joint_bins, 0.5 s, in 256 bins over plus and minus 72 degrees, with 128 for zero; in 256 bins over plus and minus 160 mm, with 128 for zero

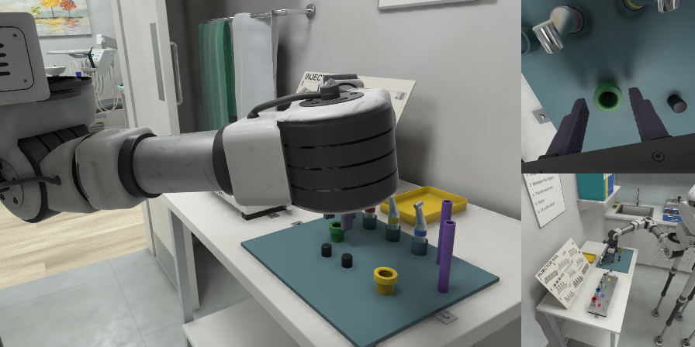R joints 68 98 -88 115 -82 88 61, 678 -75 46, 0 0 -100, -23 -97 0, 46. Torso joints 612. Base. Camera 155 -544 370, 57 76 -32, 79 -61 -5

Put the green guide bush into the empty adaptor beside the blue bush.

128 127 126 128 126 127 128 65 128 128 128 128
